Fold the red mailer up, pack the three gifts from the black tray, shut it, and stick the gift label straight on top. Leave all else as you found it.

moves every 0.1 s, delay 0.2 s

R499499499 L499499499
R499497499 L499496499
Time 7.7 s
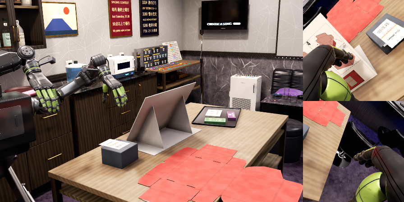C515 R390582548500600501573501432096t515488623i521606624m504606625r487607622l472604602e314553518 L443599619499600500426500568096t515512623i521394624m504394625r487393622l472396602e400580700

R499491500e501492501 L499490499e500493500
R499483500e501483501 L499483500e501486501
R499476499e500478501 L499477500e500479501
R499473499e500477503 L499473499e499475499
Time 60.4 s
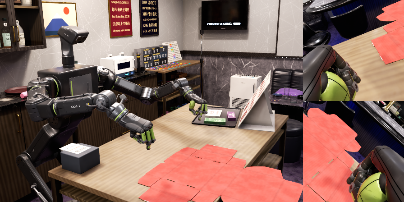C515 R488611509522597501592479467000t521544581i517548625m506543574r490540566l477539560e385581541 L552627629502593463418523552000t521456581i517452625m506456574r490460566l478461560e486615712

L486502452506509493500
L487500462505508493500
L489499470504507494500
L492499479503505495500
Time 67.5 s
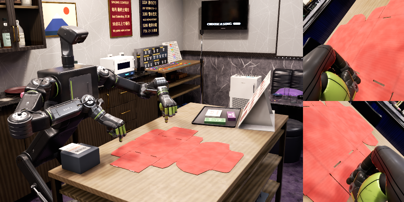C515 R457633588518598502596483476000t521544581i518547624m506543574r490540566l477539560e372598540 L511629638503599483473517595000t521456581i518454624m506456574r490460566l478461560e484612733

R508498533499494503500 L506493466505518499500
R508498533499494503500 L505493466505518499500
R508498533499494503500 L505492465504518499500
R508498531499495502500 L505493466504517500500
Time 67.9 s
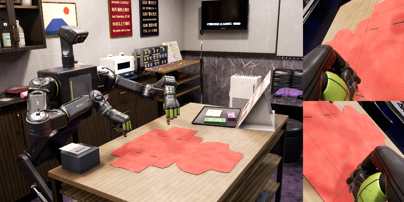C515 R460633600513599501598487484000t521544581i518547624m506543574r490540566l477539560e384599543 L513627625501599489497511599000t521456581i518454624m506456574r490460566l478461560e488609718

R507498528499496502500e528497515 L504493467505517500500
R505498524499496502500 L504493469504516499500
R503498518499496502500 L503494475503513499500
R502499514499497501500 L501496483502509499500
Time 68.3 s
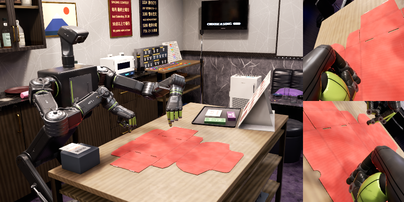C515 R465632615509600500599491493000t521544581i518547624m506543574r490540566l477539560e401599551 L516624608499600497527503596000t521456581i518454624m506456574r490460566l478461560e490599690

R501499508 L500497491501504499500
hold
hold
L499499501500500500500
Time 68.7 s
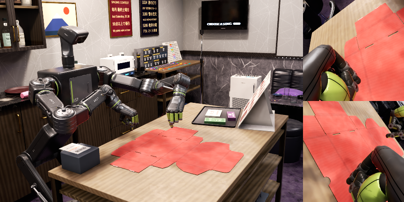C515 R466632619507600499600493496000t521544581i518547624m506543574r490540566l477539560e404599553 L516623601500600500537500593000t521456581i518454624m506456574r490460566l478461560e488594682

hold
hold
hold
hold
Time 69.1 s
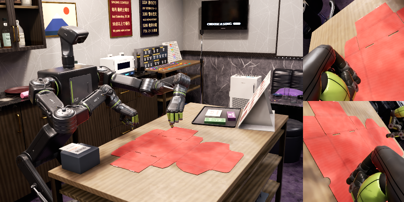C515 R466632619507600500600493496000t521544581i518547624m506543574r490540566l477539560e404599553 L516623601500600500537500593000t521456581i518454624m506456574r490460566l478461560e488594682

R500499501
L498499500
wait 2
R499499501
hold
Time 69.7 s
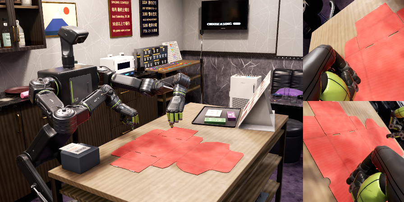C515 R467632620507600500600493496000t521544581i518547624m506543574r490540566l477539560e404599553 L516623601500600500537500593000t521456581i518454624m506456574r490460566l478461560e488594682

Lt500500501i500497501
Lt499502517i499483504m500499511r500501505l500500501
Lt497519538i500467506m499488533r499499524l501503514
Lt495542541i502449500m498459547r497473550l499490539
Lt495552526i504460498m498445539r497446550l495457547
Lt497537508i504475496m499454518r498436530l493434528
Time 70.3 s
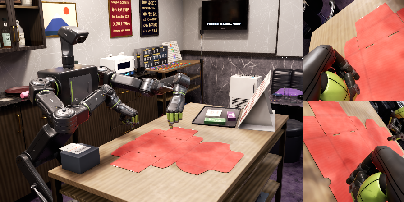C515 R467632620507600500600493496000t521544581i518547624m506543574r490540566l477539560e404599553 L516623601500600500537500593000t520458598i517438628m506456587r490462574l478463563e488594681

Lt499519498i502486496m500472503l496448507
Lt500507498i501493498m500487499r501482498l499475495
Lr500493498l500491496
Lr500497499l500494497
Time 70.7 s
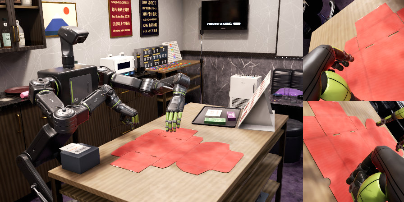C515 R467632620507600500600493496000t521544581i518547624m506543574r490540566l477539560e404599553 L516623601500600500537500593094t515508624i521398625m504400626r487400623l472405607e488594681

Rt500500502i499504501
Rt500499514i498518504
Rt497483536i497534504l501500500
Rt495455541i498550499
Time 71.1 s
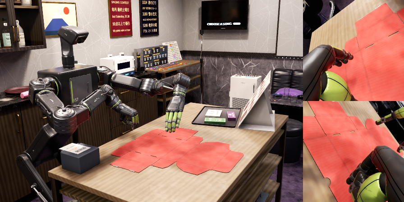C515 R467632620507600500600493496000t521544581i518548625m506543574r490540566l477539560e404599553 L516623601500600500537500593096t515512623i521394624m504394625r487393622l472396602e488594681

Rt495446527i500541496l501500500
Rt497461509i500529495l501500500
Rt499480498
hold
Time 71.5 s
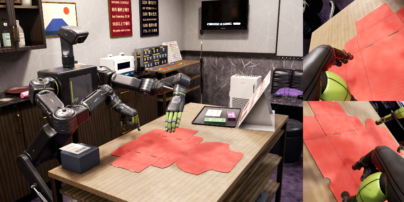C515 R467632620507600500600493496045t516508625i515591628m506543574r490540566l478539560e404599553 L516623601500600500537500593096t515512623i521394624m504394625r487393622l472395602e488594681

hold
hold
hold
R499500501t500502501i500499500 Lt500496501m500501500r500504500l500503502
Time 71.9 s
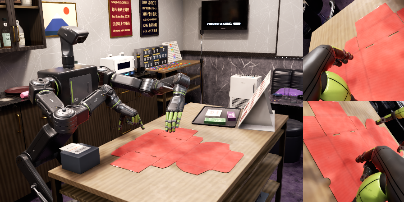C515 R467632620507600500600493496071t515488623i515605624m506543574r490540566l479539560e404599553 L516623601500600500537500593096t515512623i521394624m504394625r487393622l472395602e488594682

R499501501t500505502 Lt500492503i500503501m500502501
R499501501t500510503i500495502r500500499l500500499 L500500500t500497501m500504500
R500501501t500506501r500500501l501500500 Li500503501
R500501501t500508502i500495502r500500499l500500499
R499501501t500501499i500499499r500500501l500500501
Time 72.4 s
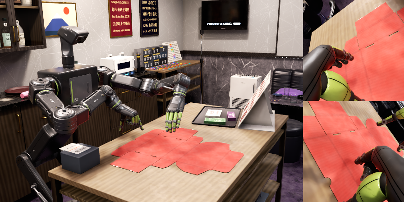C515 R467633620507600499600493496062t515494625i515599626m506543574r490540566l479539559e404599554 L517623601500600500537500593095t515507625i521397625m504396625r488397622l472398604e488594681

R499501501t500501499i500498499 L499499501500501500500
R499502501i500501499 L499500501
R499502501500501500500t500502499i500503498
R499501501t500505500i500498498 L499500500
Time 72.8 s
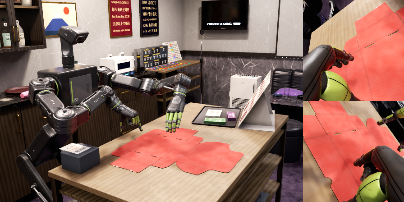C515 R467634620507600499600493496056t516498625i515594627m506543574r490540566l478539560e404599554 L517623601500600500538500592095t515508624i521398625m504398625r488397622l472398604e488594681

R500500501i500504499r500500499l500500499
R500501501t500513501i500493501m501500497r500500497l501500497
R499501501t500503499i500500499m501500500r500500499l501500500
R499501501t500503495i500493495m500500501r500500501 L499500500
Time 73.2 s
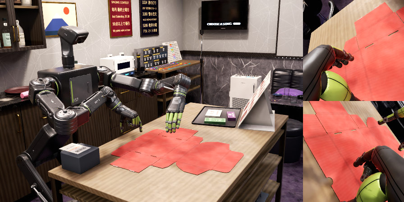C515 R467635620507600499600493496052t516502624i515594626m506543574r490540566l478539560e404600554 L517624601500600500538500592095t515508624i521398625m504398625r488397622l472398604e488594681

R499501501t500500493i500497494l500500501
R499501501t499501493i499495490
R499501501t499503493 L500499501
R499502502t500503498i500498500
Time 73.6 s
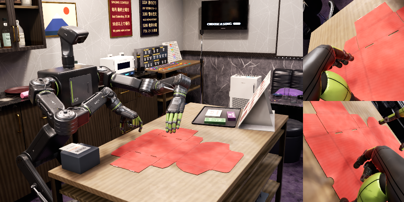C515 R467636621507600499600493496042t516508619i515586622m506543574r490540566l479539560e404601554 L517624601500600500538500592095t515508624i521398625m504398625r488397622l472398604e488594681

Rt500512497i501491500m500500498r500501498l500500498 L499499500500501499500
R500501501t501505492i501496493m501500500r500501500l501500500
R500501501500501500500t500502492i500499492r500500501l500500501
R499501501t501498494i500502493m500500501r500500501l500500501 L499500501
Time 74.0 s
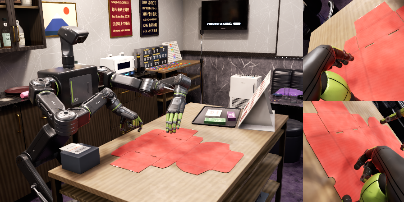C515 R467637621507600499600493496028t515517613i516577617m506543573r490541565l479539558e405601555 L517624600500600500539500592095t515508624i521398625m504398625r488397622l472398604e488594680

R499501500t500498501i500501500
R499500500t500506500i501493498m500500498r500500498l500500498
Rt500502499i500498499m500501500r500500499l501500500
Rt501507497i501494498m500500498r500500498l501500498
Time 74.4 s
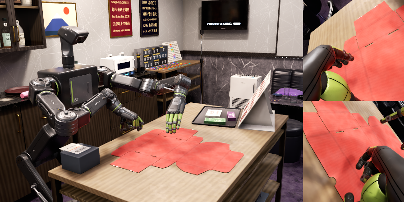C515 R467637621507600499600493495032t516515609i515580611m506543574r490541566l478539560e405602555 L517624601500600500539500592095t515508624i521398625m504398625r488397622l472398604e488594680

R499500500t501509497i501492498m500500497r500500497l501500497 L499500500
R499506500t500497500i500502498m500500501r500500501l500500501 L499509500
R499514500l500500502 L499519501
R500519501r500500502l500500502 L499530501
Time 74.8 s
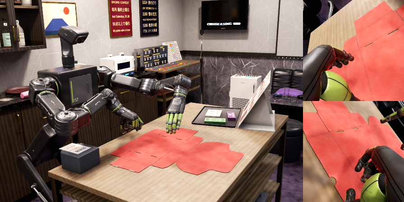C515 R467638621507600499600493495019t516524606i517571609m506544571r490540563l479539557e405602555 L517625600501600500539500592095t515508624i521398625m504398625r488397622l472398604e488594680

R500521500r500500501l500500501 L499536501
R499518500 L499534500
R499514500 L499528501
R500510500e498502500 L498522501
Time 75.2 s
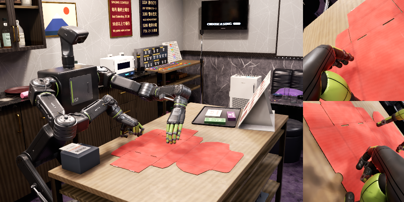C515 R467646621507600499600493495030t516516607i516578608m506544574r490540566l479539559e403607555 L517639601500600500539500592095t515508624i521398625m504398625r488397622l472398604e486600681

R500508500 L498517500
R500507500 L499514500
R500507500 L499518502
L499518502m500498502
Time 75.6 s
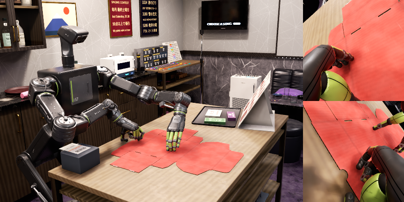C515 R467651621507600499600493495030t516516607i516578608m506544574r490540566l479539560e402609556 L517647600500600499539501592095t515508624i521398625m504399624r488397622l472398604e485604681

R501505499 Lm500498502
hold
Lm500497503
R502505498t501498500 Lm500496503
R506505496 Lm500495503
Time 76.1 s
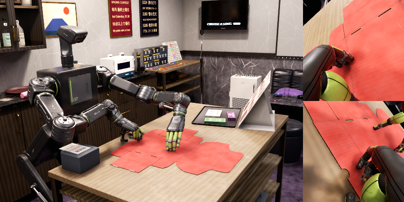C515 R467651621507600499600493495029t515517607i516578608m506544574r490540566l479539560e402609556 L517647600501600497539503592096t515510624i521398626m504400624r488397622l472398604e485605681

R511505493t502498500 Lt500497501i500499500
R514505491 Lm500494502
R513505491500500499500
R510504493499500497500 Lm499493501
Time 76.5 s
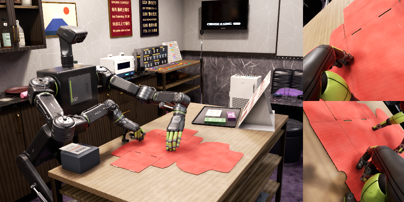C515 R470651620507600499600493495030t517516607i516578608m506544574r490540566l479539560e402609556 L517647600501600496539504592096t515509624i521397625m504400625r488397622l472398604e485605681

R509504493497500495500t498502499
R507503494495500492500t496503499 Lm500493501
R506502494494501489500t495505499 Lm500493501
R505500495494501489500t494505498 Lm501497501
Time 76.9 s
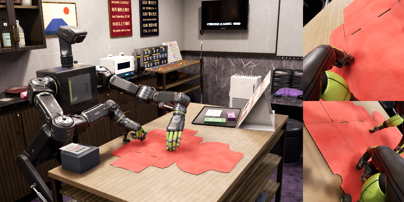C515 R471650618511599497599489496034t520512608i516578608m506544574r490540566l479539560e402608556 L517647600501600496539503592096t514509624i521399626m503397625r488397622l472398604e485605681

R505498495494500489500t494506498 Lt501493502i500501500m501501500
R505494496494500489500t493506498e500500500 Lt502489503i500503501m501503501
R504489496494500489500t494506498 Lt502487503i500503501m501505501
R505485497495500490500t494506497
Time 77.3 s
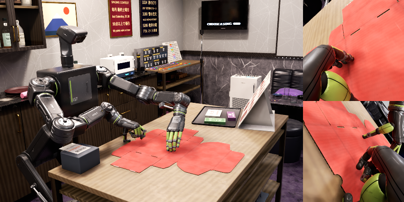C515 R472649618525596488597475497032t518514608i516578608m506544574r490540566l479539560e401611556 L517647600501600496539503592096t513509624i521400626m503395625r488397622l472398604e484605680

R506485496496501492500t494507497 Lt502489503
R509484495497501494500
R511484494497500496500t495506497 Lt503490502i500502500
R510489494
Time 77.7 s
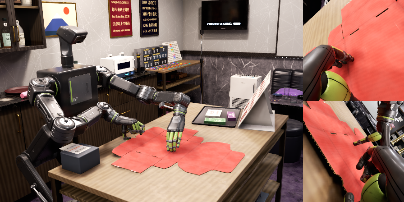C515 R472644618536592481593463499031t516515607i516578608m506544574r490540566l479539560e401611556 L517647600502600497538502592096t512508624i520400626m502394624r488397622l472398604e485605680

hold
Lt504490502
Lt503492502i501500500m502505501
Rt498503498 Lt503494502i501499500
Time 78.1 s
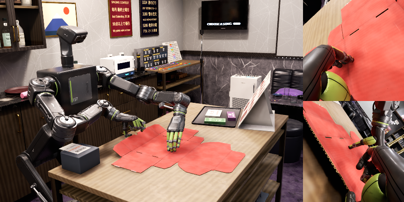C515 R473640617538590480592462500028t514518606i516578608m506544574r490540566l479539560e402609556 L517647600502600497538502592096t512509624i520401626m502395624r488397622l472398604e485605680

R505499496t498502499 Lt503495502i501498500m502504501
Lt504496502
R509495492t499501499 Lt504497501i501498499
R515490487t499501499 Lt503495502i501500500
